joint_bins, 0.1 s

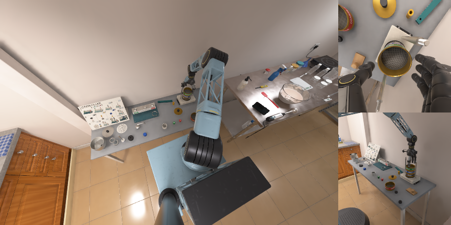R joints 39 74 18 67 -25 42 -36, 781 -400 212, 1 0 -100, 93 36 1, 112, tips 0 -66 178, 30 62 179, 0 69 179, -30 62 179. Torso joints 845. Camera 3 177 1201, 48 -20 -85, -39 -92 0

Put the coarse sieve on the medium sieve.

131 124 127 135 128 126 129 211 128 128 128 128 128 128 128 128 128 128 128 128 128
